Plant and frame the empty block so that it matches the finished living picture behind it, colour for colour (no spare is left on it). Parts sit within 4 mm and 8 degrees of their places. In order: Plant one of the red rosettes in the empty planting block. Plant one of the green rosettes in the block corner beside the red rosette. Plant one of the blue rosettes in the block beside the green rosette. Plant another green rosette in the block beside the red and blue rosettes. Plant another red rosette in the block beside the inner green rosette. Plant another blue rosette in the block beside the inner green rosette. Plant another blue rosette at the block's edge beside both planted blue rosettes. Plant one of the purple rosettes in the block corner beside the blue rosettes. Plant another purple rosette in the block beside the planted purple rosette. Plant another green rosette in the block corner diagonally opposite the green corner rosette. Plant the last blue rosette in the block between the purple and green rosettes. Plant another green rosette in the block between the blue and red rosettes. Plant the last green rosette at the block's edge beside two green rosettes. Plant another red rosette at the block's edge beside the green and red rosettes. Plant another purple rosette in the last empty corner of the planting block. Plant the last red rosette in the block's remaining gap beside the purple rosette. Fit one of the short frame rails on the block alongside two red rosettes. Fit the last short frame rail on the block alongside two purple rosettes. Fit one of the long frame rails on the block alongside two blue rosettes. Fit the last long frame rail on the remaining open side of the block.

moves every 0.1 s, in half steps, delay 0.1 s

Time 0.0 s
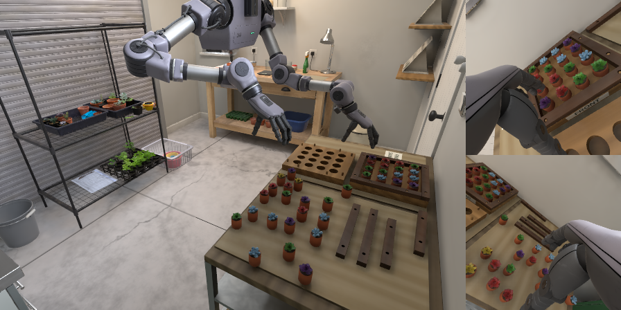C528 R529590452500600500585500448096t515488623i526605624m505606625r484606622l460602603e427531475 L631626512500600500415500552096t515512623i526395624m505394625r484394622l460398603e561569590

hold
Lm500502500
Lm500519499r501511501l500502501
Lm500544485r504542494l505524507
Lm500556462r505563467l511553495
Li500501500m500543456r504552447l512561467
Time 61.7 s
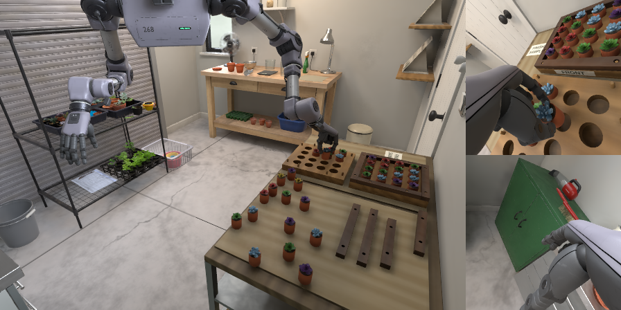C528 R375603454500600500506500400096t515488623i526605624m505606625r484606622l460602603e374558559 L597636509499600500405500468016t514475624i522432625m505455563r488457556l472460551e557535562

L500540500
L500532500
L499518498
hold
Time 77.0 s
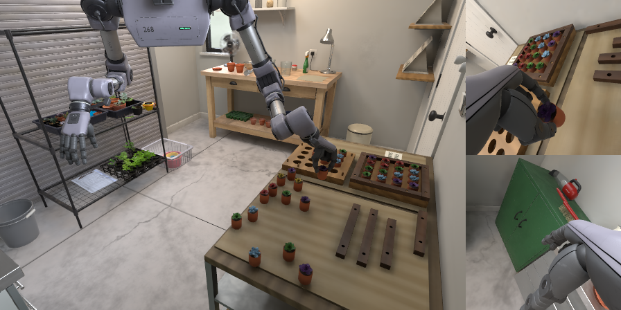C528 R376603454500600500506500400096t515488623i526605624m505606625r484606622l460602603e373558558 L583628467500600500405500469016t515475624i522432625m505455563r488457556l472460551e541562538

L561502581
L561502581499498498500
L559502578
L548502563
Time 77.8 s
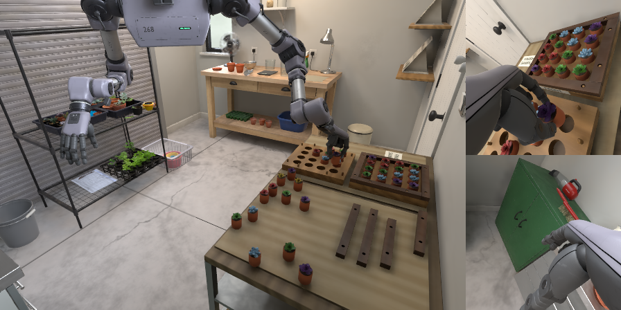C528 R376603454500600500506500400096t515488623i526605624m505606625r484606622l460602603e373558559 L601629491500600500405500468016t515475624i522432625m505455563r488457556l472460551e561538552

hold
L502520499
L502540499
L498548501
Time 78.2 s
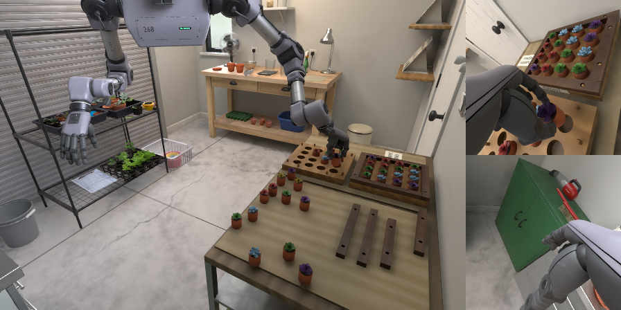C528 R375603454500600500506500400096t515488623i526605624m505606625r484606622l460602603e374558559 L601633491500600500405500468016t515475624i522432625m505455563r488457556l472460551e557544551

L498546501
L498542501
L497534499
L500518500
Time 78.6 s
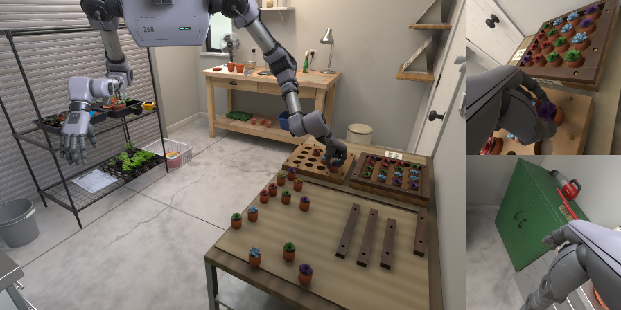C528 R375603454500600500506500400096t515488623i526605624m505606625r484606622l460602603e374558559 L600643491500600500405500468016t515475624i522432625m505455563r488457556l472460551e550552548

hold
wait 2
Lt501492498i499508498
L500502500t500497500i500503500
Lt500501500i500499500
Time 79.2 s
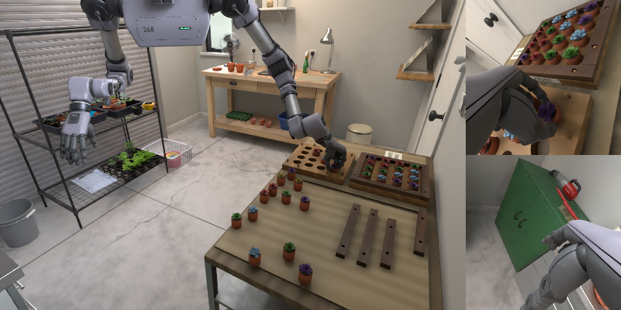C528 R376603454500600500506500400096t515488623i526605624m505606625r484606622l460602603e374558559 L601643491500600500405500468017t515475624i522432625m505455563r488457556l472460551e549553548

hold
Lt500501500i500499500
Lt500501500i500499500
L500498500t500503500i500497500
L502480499t500505500i500495500m500501503r500501503l500501502
L499456498t500501500i500499500m500501507r500502506l500502505
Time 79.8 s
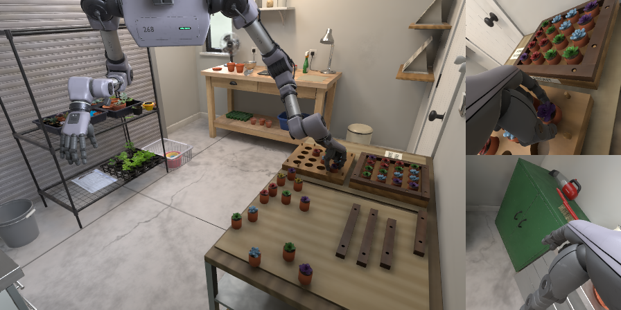C528 R375603454500600500506500400096t515488623i526605624m505606625r484606622l460602603e374558558 L601643491500600500405500468021t515478624i523429626m505455563r488457556l472460551e550551549

L487440484t500503500i500497500m500501509r500503507l501502506
L471438465t500503500i500497500r500502506l500501505
L455462442m500500505r500501505l500500504
L444492429
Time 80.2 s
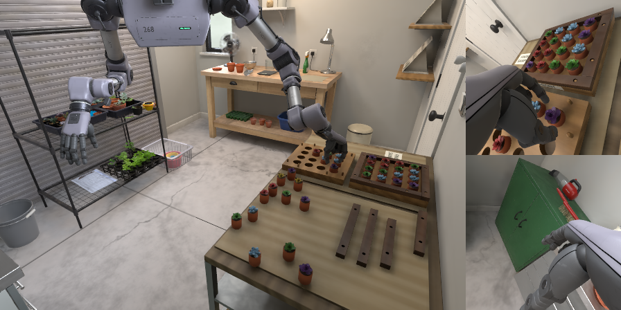C528 R376603454500600500506500400096t515488623i526605624m505606625r484606622l460602603e374558559 L597630485501600500405501468026t515482624i523425626m505457572r489460563l473462557e554548549

L435508421i500499500
L436510422
L436510422
L435510420
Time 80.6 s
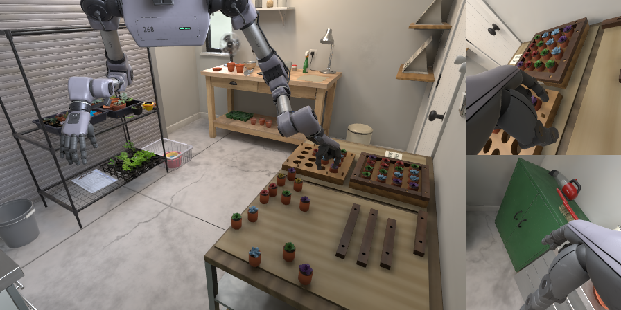C528 R376603454500600500506500400096t515488623i526605624m505606625r484606622l460602603e374558559 L583631469500600500405500468028t515483624i523424626m505457574r489460566l473462559e537565536

L438510421
L437510420
L437510424
L442508429501502502500
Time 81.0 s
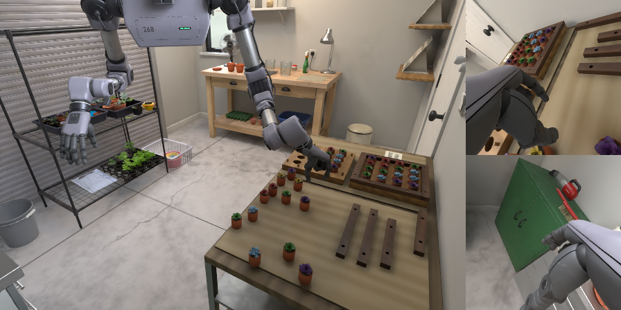C528 R375603454500600500506500400096t515488623i526605624m505606625r484606622l460602603e374558559 L569634451500600500405500468028t515483624i523424626m505457574r489460566l473462559e521573519

L452506441
L467504456
L482504478
hold
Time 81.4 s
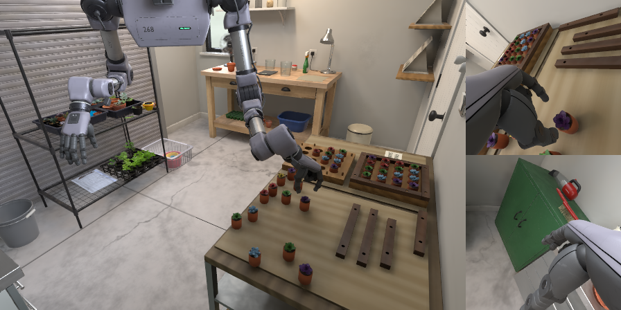C528 R375603454500600500506500400096t515488623i526605624m505606625r484606622l460602603e374558559 L559635439500600501405500469028t515483624i523424626m505457574r489460566l473462559e513574509

L500500500
hold
L500502500
L500518500
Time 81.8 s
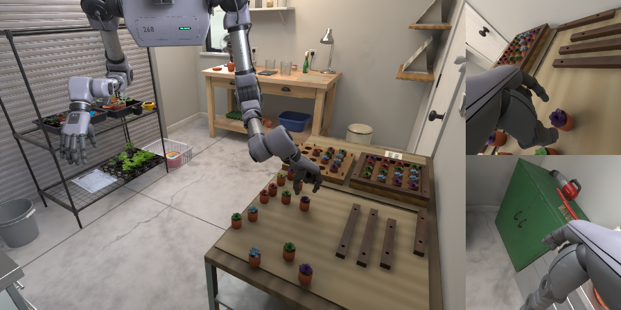C528 R375603454500600500506500400096t515488623i526605624m505606625r484606622l460602603e374558559 L559635439500600501405500469028t515483624i523424626m505457574r489460566l473462559e513574509

L500538500499500498500t500498500i500502500
L502546499t500495500i499505500
L502542499t500492500i499508500
L500526500498498501500t500490500i499505500
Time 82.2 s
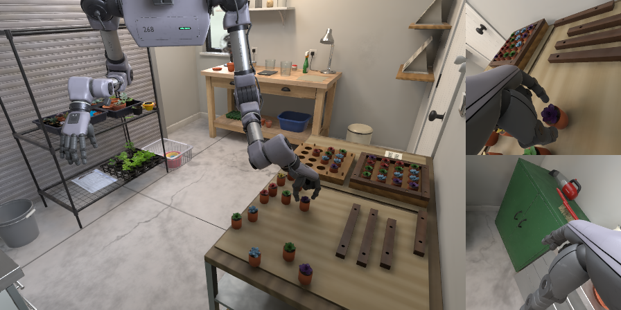C528 R376603454500600500506500400096t515488623i526605624m505606625r484606622l460602603e374558559 L559644439500600500405500469022t515479624i523428626m505457574r489460566l473462559e512574507

Lt500496500i499506500
Lt501500500i500503500
Lt501498499i500506498
Lt501492498i499509497m500500497r500499498l500500498
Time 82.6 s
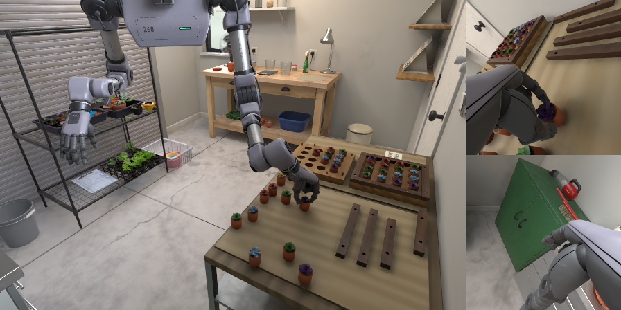C528 R376603454500600500506500400096t515488623i526605624m505606625r484606622l460602603e374558559 L559645439500600500405500468018t515477624i522432626m505457574r489460566l473462559e512574507

Lt501488497i499511497r500500497
L500498500i499509498m500500497l500500497
L500478500i499510498m500500497r500500497
L502452499m500500497r500500497l500500498
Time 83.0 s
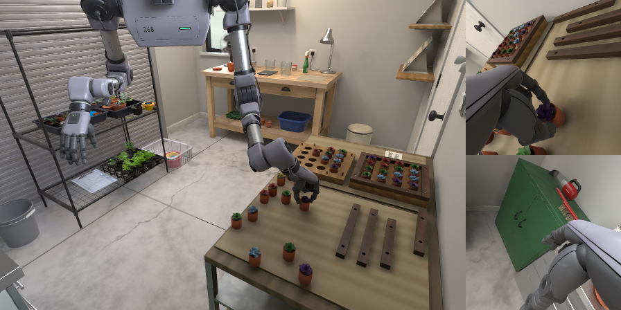C528 R375603454500600500506500400096t515488623i526605624m505606625r484606622l460602603e374558559 L559643439500600499405500468015t514475624i522432625m505457570r489460563l473462556e512574507

L506428508i499511497m500500497l500500498
L511416521t502490498m500500497r500500497l500500498
L525436550
L540472576m500500497r500499497l500499498
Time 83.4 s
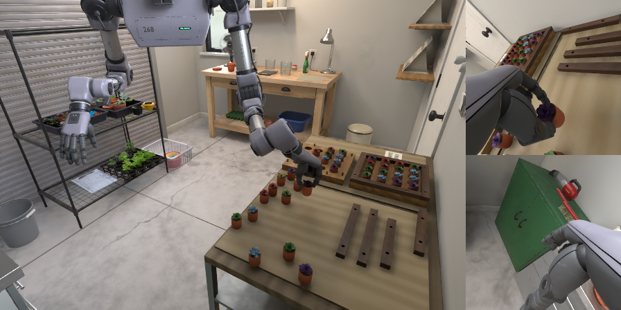C528 R375603453500600500506500400096t515488623i526605624m505606625r484606622l460602603e373558559 L562628444500600499405500468016t514475624i522433625m505457567r489460559l473462554e517574516

L549494594502500499500
L550500596
L549504594m500499498r500499499l500499498
L550506591
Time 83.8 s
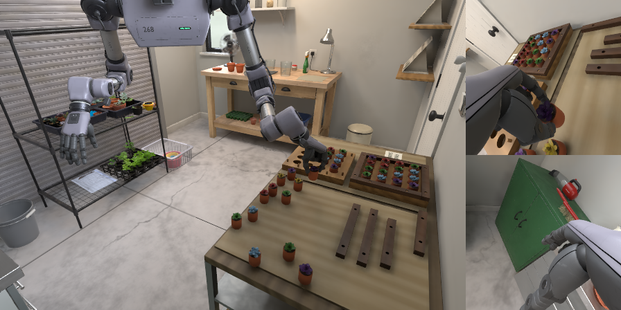C528 R375603454500600500506500400096t515488623i526605624m505606625r484606622l460602603e373558558 L573627465500600500405500468016t514475624i522433625m505456564r488459557l472461552e532567537

L548504592
L550504596m500499499r500499499l500499499
L548504592
L546504587
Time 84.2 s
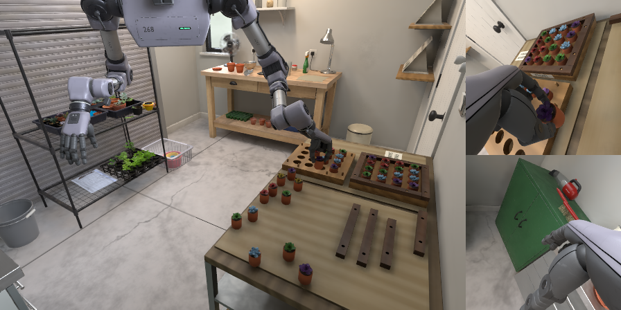C528 R375603454500600500506500400096t515488623i526605624m505606625r484606622l460602603e373558558 L584628485501600500405500468016t514475624i522433625m505455563r488457556l472460551e548551554

L539504572
L528502551
L513500527
L504500509502502499500
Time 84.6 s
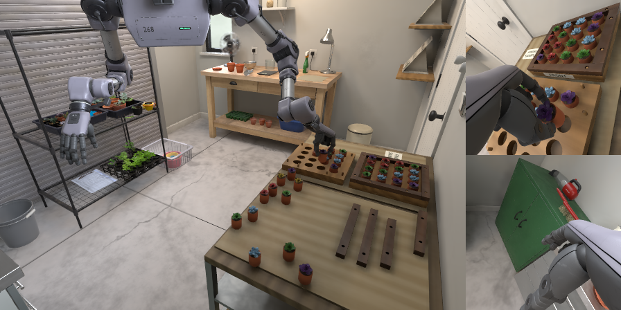C528 R376603454500600500506500400096t515488623i526605624m505606625r484606622l460602603e373558559 L590629497500600500405500468016t514475624i522433625m505455562r488457556l472459551e556538559

hold
L499500498500500500500
hold
L500502500
L500518500
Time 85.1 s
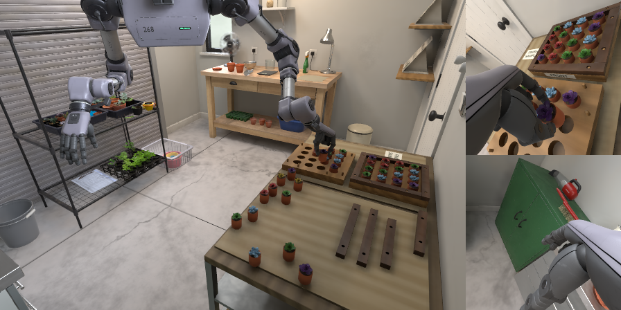C528 R376603454500600500506500400096t515488623i526605624m505606625r484606622l460602603e374558559 L590629497500600500405500469016t514475624i522433625m505455562r488457556l472459551e556539559

L500536500
L498546501
L498546501
L497542499
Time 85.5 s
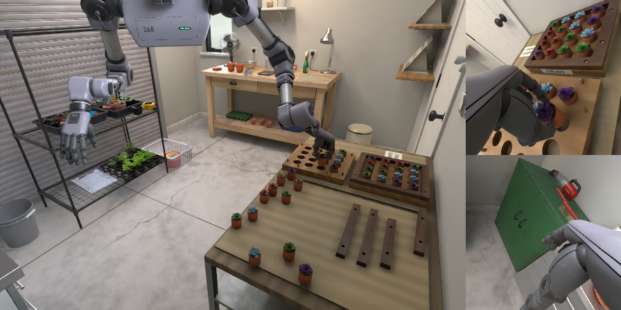C528 R376603454500600500506500400096t515488623i526605624m505606625r484606622l460602603e374558559 L590637498500600500405500469016t514475624i522433625m505455562r488457556l472459551e548547558

L499534498
L500520500
hold
hold
